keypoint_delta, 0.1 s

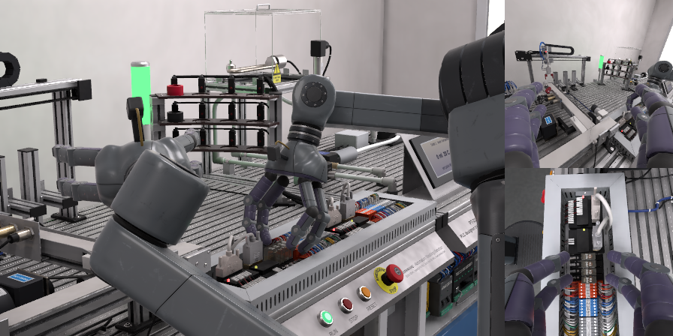R 44 452 1397, -25 91 -34, -81 0 59, 62, tips 22 -41 176, 22 40 176, -22 40 175, -22 -39 176. L -166 232 1063, -27 7 96, 96 -6 28, 151, tips 22 88 176, 22 -88 176, -22 -88 176, -22 88 176. Camera 517, 0 22 97, 100 1 0

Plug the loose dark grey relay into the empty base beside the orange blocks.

R500496500503500497496500503t500500500m500500500r500500500 L500500500
